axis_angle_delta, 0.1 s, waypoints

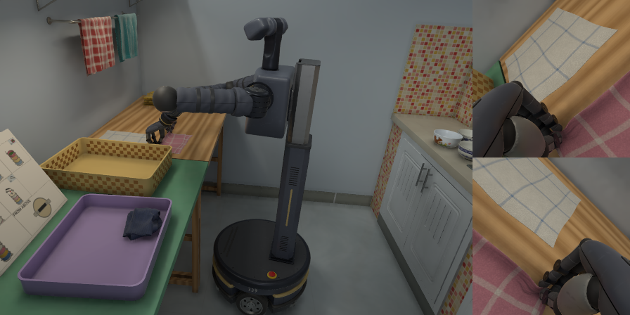R 572 -107 28, 0 0 -100, 97 24 0, 0, tips 16 39 123, 23 51 126, 4 48 125, -13 47 122, -28 49 109. L 549 96 28, 0 0 -100, -100 1 0, 0, tips 14 -38 123, 20 -50 125, 3 -48 124, -12 -47 122, -27 -49 110. Base. Camera -124 1442 679, 18 -88 -43, -97 -23 5

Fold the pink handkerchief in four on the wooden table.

right position: 4.1 0.5 -0.7; rotation: 0.33 -0.94 -0.02 0.6; gripper: 0.1; thumb: 0.1 1.5 -0.6; index: -0.3 -1.2 -0.5; middle: 0.1 -0.3 -0.2; little: 0.0 0.1 0.0
left position: 4.0 0.5 -0.8; rotation: -0.40 -0.91 0.11 0.3; thumb: 0.3 -1.5 -0.6; index: 0.0 1.2 -0.5; middle: 0.1 0.4 -0.2; little: -0.1 -0.1 0.0
base: 0.0 0.0 -0.1
